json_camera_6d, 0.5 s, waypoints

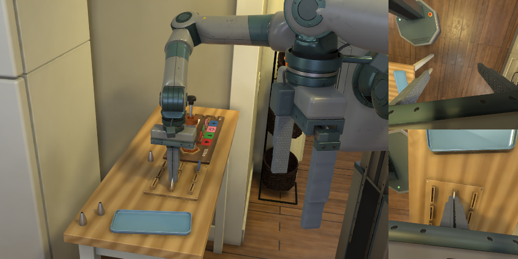R -65 147 1322, -2 90 43, -98 -10 16, 2. L 144 86 612, -3 90 43, 11 43 -90, 128. Base. Camera 1548, 3 -91 -42
{"right": {"position": [-0.065, 0.147, 1.322], "rotation": [-0.191, 0.414, -0.890, -0.981, -0.102, 0.163], "gripper": 0.002}, "left": {"position": [0.144, 0.086, 0.612], "rotation": [0.993, -0.025, 0.115, 0.115, 0.426, -0.897], "gripper": 0.128}, "base": [0.000, 0.000, 0.000]}

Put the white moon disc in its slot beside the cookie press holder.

{"right": {"position": [-0.070, 0.062, 1.341], "rotation": [-0.191, 0.414, -0.890, -0.981, -0.102, 0.164], "gripper": 0.000}, "left": {"position": [0.144, 0.086, 0.612], "rotation": [0.993, -0.024, 0.115, 0.115, 0.425, -0.898], "gripper": 0.128}, "base": [0.000, 0.000, 0.000]}
